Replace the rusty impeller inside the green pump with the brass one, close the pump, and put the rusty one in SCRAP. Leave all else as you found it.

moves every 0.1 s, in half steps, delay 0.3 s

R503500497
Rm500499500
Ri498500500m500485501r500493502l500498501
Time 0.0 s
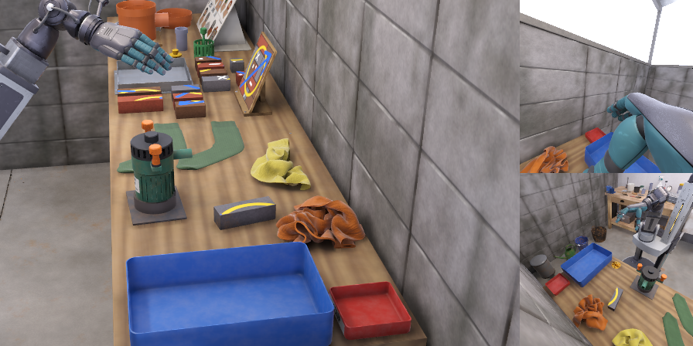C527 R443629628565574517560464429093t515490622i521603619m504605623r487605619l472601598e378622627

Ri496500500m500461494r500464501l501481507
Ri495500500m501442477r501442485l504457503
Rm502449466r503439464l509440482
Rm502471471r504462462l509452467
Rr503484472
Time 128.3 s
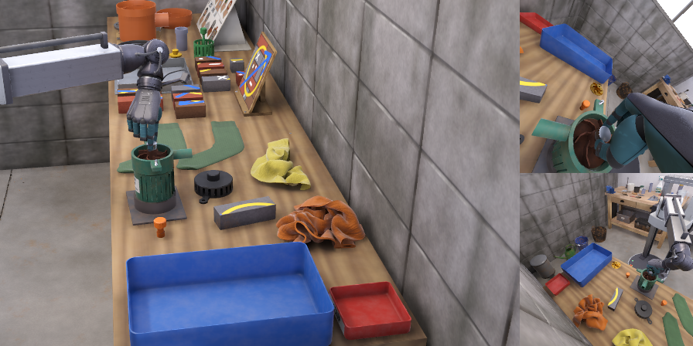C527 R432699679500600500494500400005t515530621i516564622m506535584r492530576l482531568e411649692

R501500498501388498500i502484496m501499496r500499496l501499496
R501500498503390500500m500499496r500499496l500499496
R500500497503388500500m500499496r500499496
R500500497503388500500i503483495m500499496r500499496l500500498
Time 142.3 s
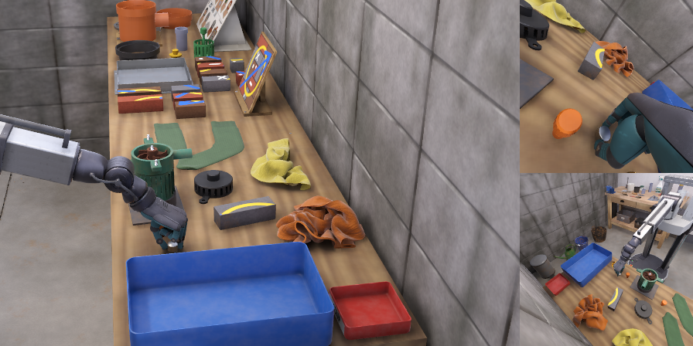C527 R449742627500600500600500506006t515529622i516568623m507533570r492528565l482531556e398685618

R498496499t500497500m499502509r500501505l500501506
R498482499t500502500i500499500r500501503l500502504
R501470498m499502504r500501503l500501502
R503466500t500503500m500501503r500501503l500501502
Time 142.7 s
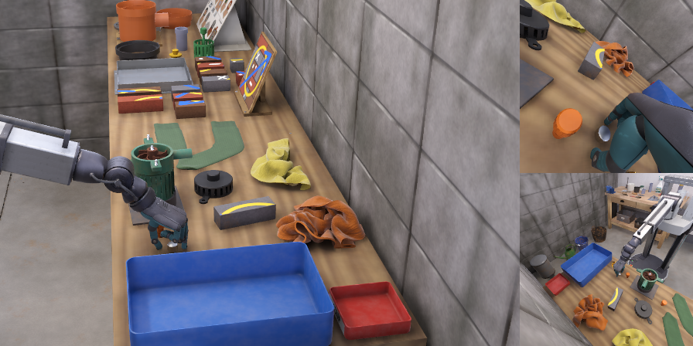C527 R449742627500600500600500506025t515515622i515577623m507534580r492530573l482531565e397685618

R501470498l500500502
R501482498l500500503
Rr500500501
hold
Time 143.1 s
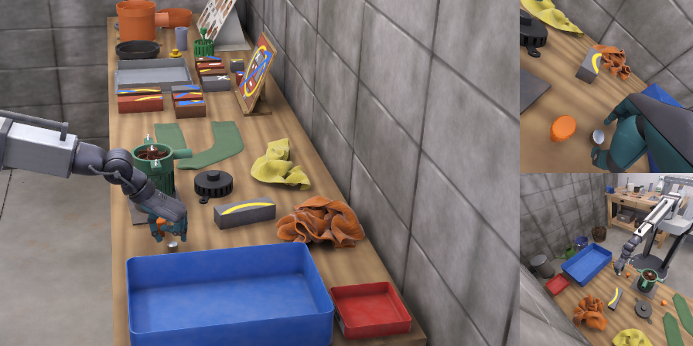C527 R449736627500600500600500506023t515518622i515576623m506536586r492531577l482532568e397681618

hold
Ri500501500
Rt500496501i501505500m499503506
Rt500487502i501514499m498516522
Rt500478501i504521497m498536533
Rt500476499i507522496m499554529
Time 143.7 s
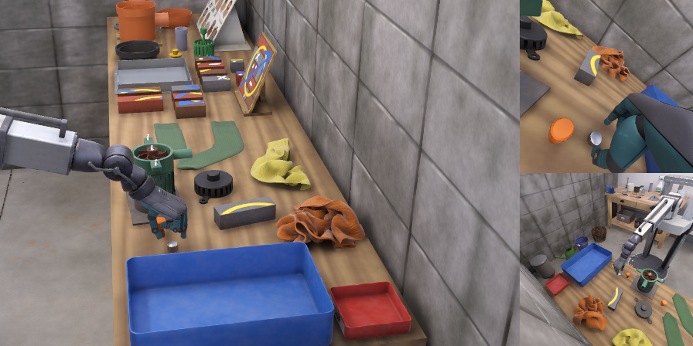C527 R449735627500600500600500506022t515519622i515576623m506536587r492531578l482532570e397679618

Rt500483498m502552515
Ri504507498m502534503
Rm502516499
hold
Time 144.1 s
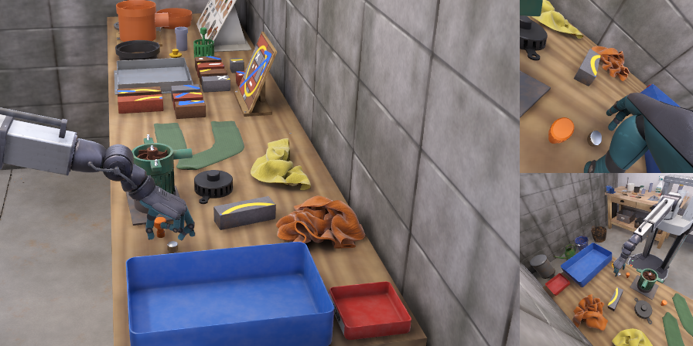C527 R449735627500600500600500506080t515495623i521600620m504580623r492531578l482532570e397679618

R499496502t500503500i501498501m500498500
R495480512t500507500i501495502m500493500
R492462525500498500500t500509500i500492502m500490500
R488444539500496500500t500510500i500491503m500489500
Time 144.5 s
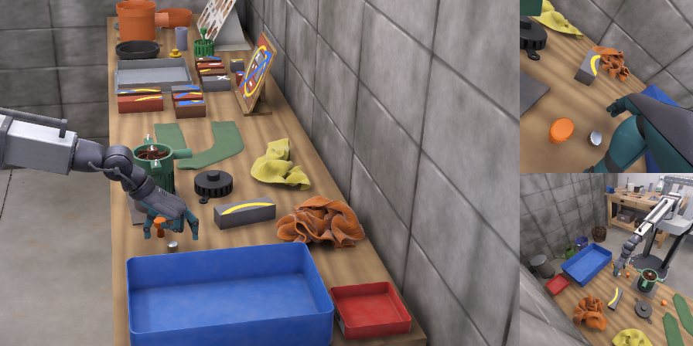C527 R449735627500600500600500506093t515490622i523604619m506604623r492531578l482532570e397679618

R485430550500496500500t500511500i500491502m500489500
R481422554499496502500t500511500i500493502m500489500
R481418557500494503500t500510500i500492501m500489500
R482416560502494501500t500508500i500491500m500489500
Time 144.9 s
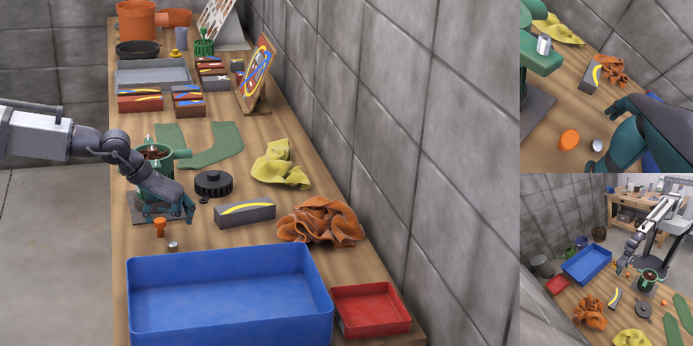C527 R446725633501600500600499508077t515501622i524594622m506593623r492531578l482532570e395672622

R483416558t500506500i500489500m500490500
R481418557500496500500t500505500i500489500m500495500
R480422562500494500500t500506500i500495500m500497500
R477442572502494501500t500506500i500495500
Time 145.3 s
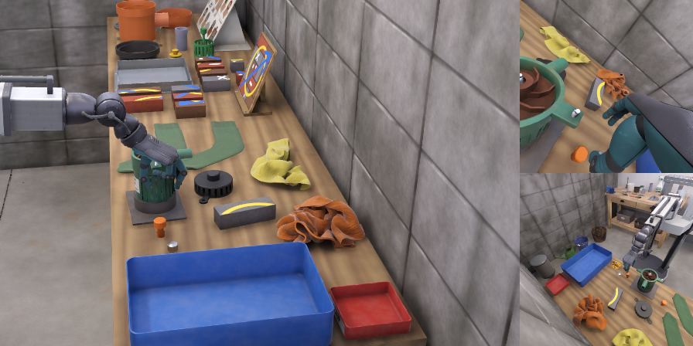C527 R442707646500600500599500511053t515513622i524583623m506579623r492531578l482532570e391658631

R474466582502494501500t500500499m500496500r500500499
R472492584t500496500i500499500m500499500
R475514578500496500500t500499500i500499500
R480522562t500502500
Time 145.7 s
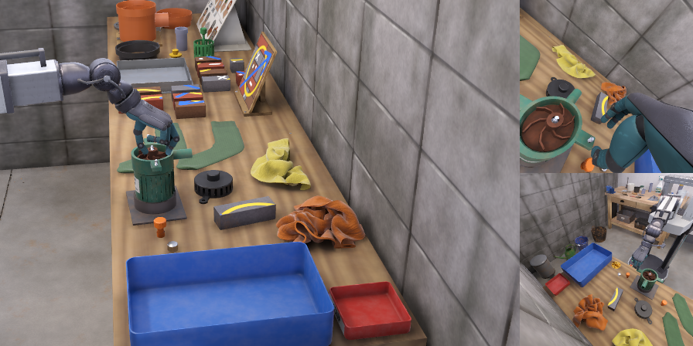C527 R437693661500600499599500515040t515520622i524575623m506574623r492531578l482532570e388644642

R488518542502498501500t500505500
R495508519t500507499i500496500m500497499r500500499l501500500
Rt500501500i500501500m500501500r499500500
Rt499500500i500501500m500501500l500500501
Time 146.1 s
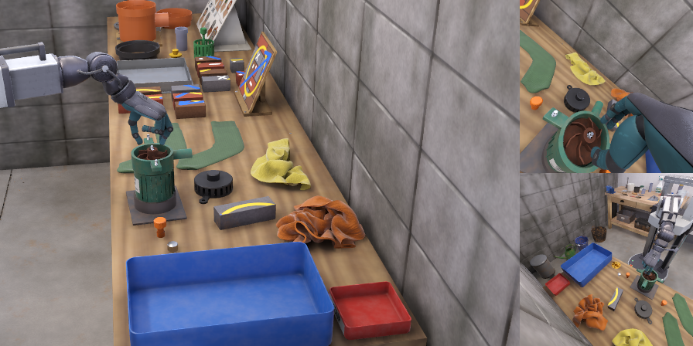C527 R432695677500600499599500517040t515519622i524573623m506573623r492531578l482532570e383645656

hold
R501502498
R501512498
R503520497500498500500r501500500
R501522496
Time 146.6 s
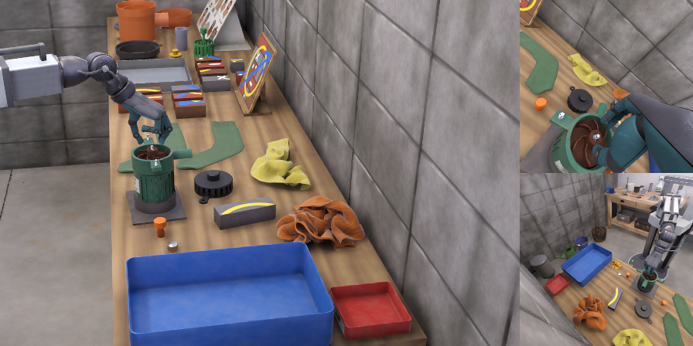C527 R431696678500600500598500517037t515522622i524573623m506574623r491531578l481532570e383646658

R500520497
R501518498
R501516498
R501510498
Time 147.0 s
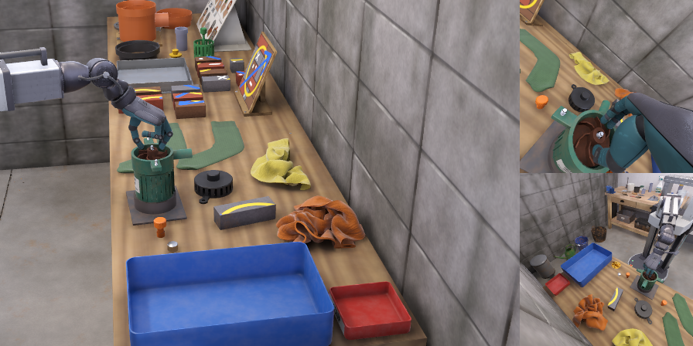C527 R431700678500600500598500518037t515521622i524573623m506574623r492531579l481532571e383649657

hold
hold
hold
Rt500503500i500496500m500496500
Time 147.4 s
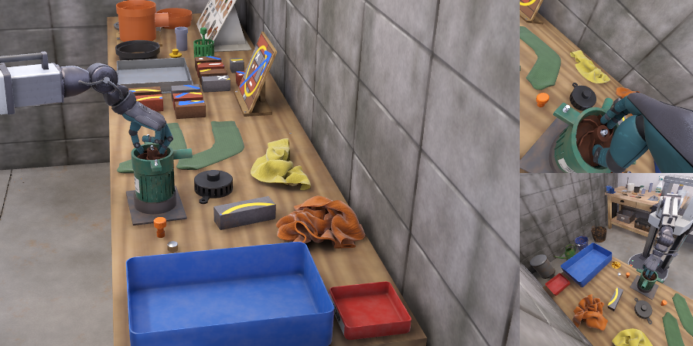C527 R431703678500600500598500518037t515521622i524573623m506574623r492531579l482532571e383652657

Rt500507500i500493500m500493500
Rt500510500i500490500m500490500
Rt500511500i500489499m500489500
Rt500510500i500494499m500495500
Rt501503499i499497500m500498499r500500499l501500500
Rt502511495i498494499m500495497r500499496l501500497
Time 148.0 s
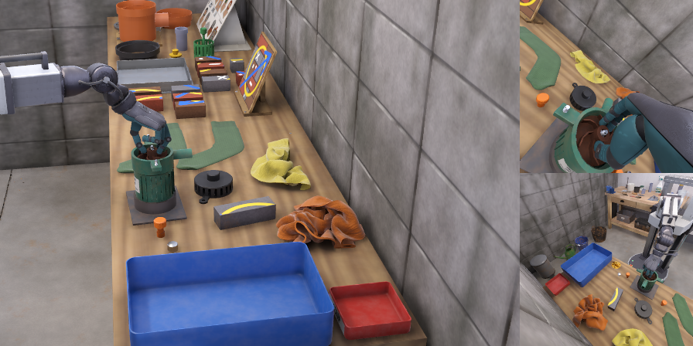C527 R431703678500600500598500518022t515529622i524566623m506566623r492531579l482532571e383652657

Rt503518492i498490497m499490495l502499496
R503500497t503520492i498489497r500499496
Rt502521492i498487497m499489496r500499496l502499496
Rr500499496l502499496
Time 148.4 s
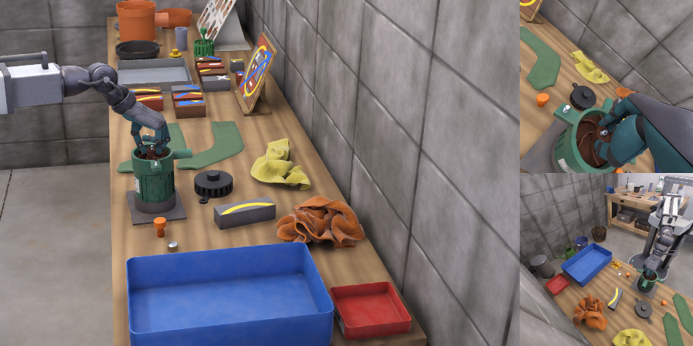C527 R431703678500600500598500518020t515530622i524564623m506564623r492531577l482532569e383652658

Rr500499496l501499496
Rr500499496l501499496
hold
R500496497i499489497r500499496l501500498
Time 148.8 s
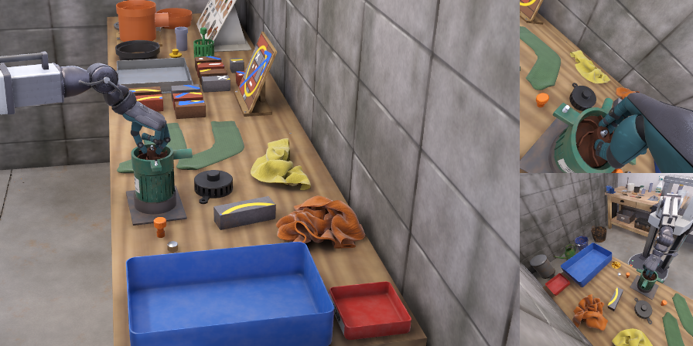C527 R431703678500600500598500518018t515530622i524563623m506563623r492530573l484530564e383652657

R500480497
R501460498r500499496l500501499
R501450498
R503448497501502498500
R509442492r499500497l500501499
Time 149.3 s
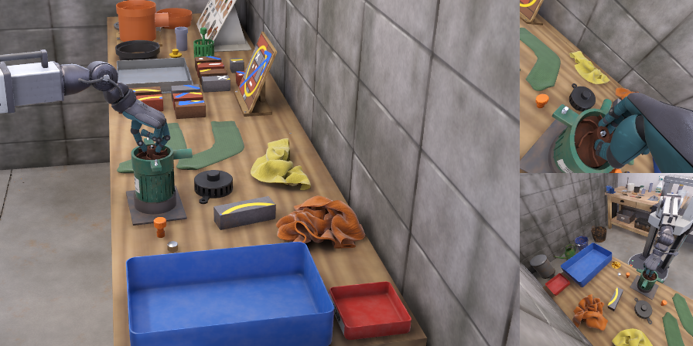C527 R431700678500600500598500518018t515530622i525563623m506563623r492528568l484530560e383651657

R521440484500504500500
R546452466500506500500
R570472449500508500500
R580502444500508500500r500501498l501500500
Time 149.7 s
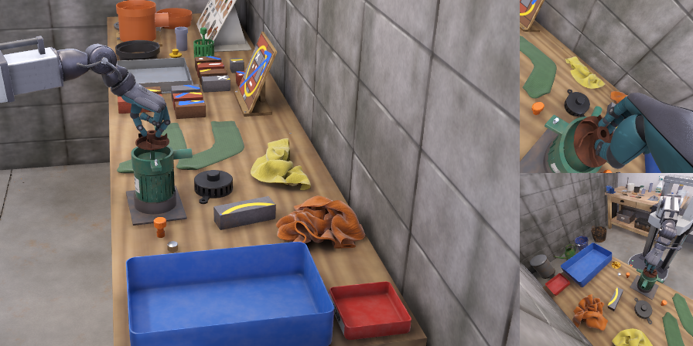C527 R432689677500600500599500517018t515530622i525563623m506563623r492528566l483531558e383642657

R578530443500508500500
R574552445500508500500
R570562449500508500500
R569564451501508498500
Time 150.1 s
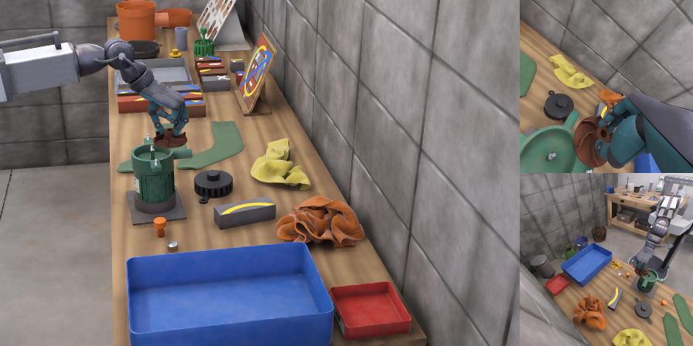C527 R447686668500600500599500511018t515530622i525563623m506563623r492528565l483531557e395637651

R568564449500508497500
R566566448498508499500
R566566451500508500500
R568564449500508500500
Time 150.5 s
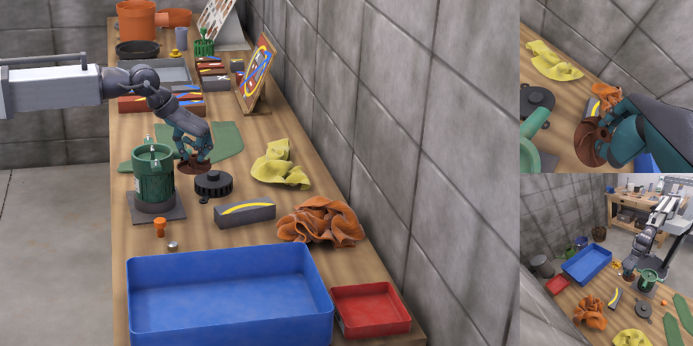C527 R462699657500600501600500506018t515530622i525563623m506563623r492529564l483531557e409647644

R566564451498508499500
R568564449500508497500
R566564451501508498500
R561564454500508500500
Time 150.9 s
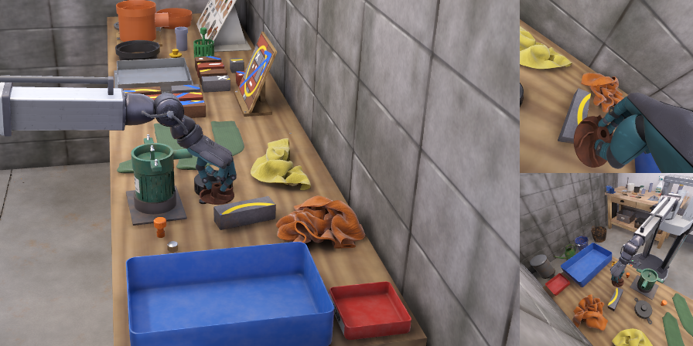C527 R477713646499600500600501500018t515530622i525563623m506563623r492529564l483531557e423660637

R552562462498508499500
R532556474
R515544489501504498500
R504524495
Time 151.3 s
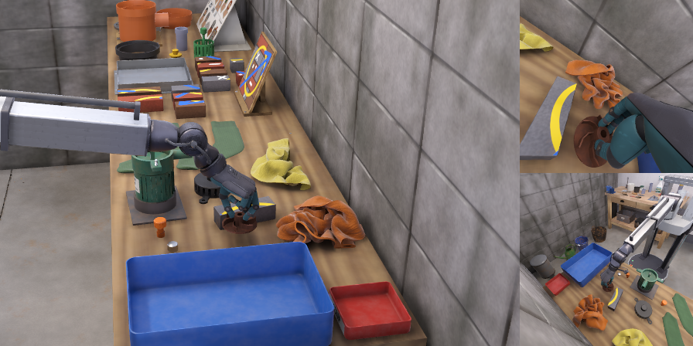C527 R491728637499600500600501494018t515530622i525563623m506563623r492529564l483531557e437672630

R500506497
hold
hold
hold
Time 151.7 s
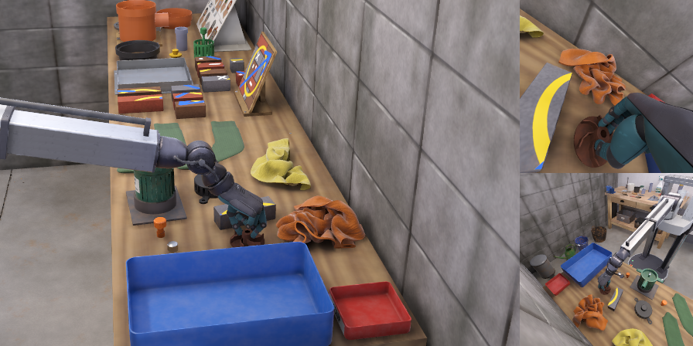C527 R494736634500600500600500491018t515530622i525563623m506563623r492529564l483531557e442682628

hold
hold
R500494500
Ri497488497
R498496499
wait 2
